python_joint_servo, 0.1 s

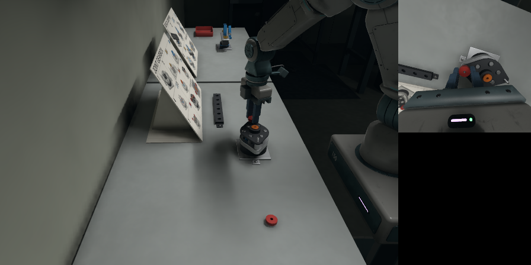R joints -29 33 -66 124 42 49 94, 421 -165 92, 0 0 -100, -38 93 0, 27. Torso joints 483. Camera 572 650 563, 2 -84 -55, -100 -2 -1
arm.servo_j([-0.507, 0.578, -1.156, 2.169, 0.726, 0.855, 1.648])
arm.gripper.move(0.027)
torso.move(0.483)

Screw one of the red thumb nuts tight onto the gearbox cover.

arm.servo_j([-0.501, 0.571, -1.146, 2.169, 0.717, 0.849, 1.621])
arm.gripper.move(0.000)
